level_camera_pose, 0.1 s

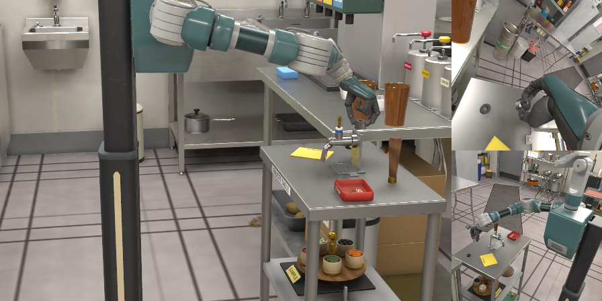R 399 547 2069, 0 100 0, 98 0 -20, 25, tips 15 27 124, 24 67 125, 7 67 125, -10 41 58, -21 40 53. Base. Camera 652, 0 30 96, 100 -1 0
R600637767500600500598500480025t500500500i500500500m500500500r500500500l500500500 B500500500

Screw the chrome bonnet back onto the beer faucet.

R599623766500600500600500501010t501512497i499495499m500494498r500500499l500501498
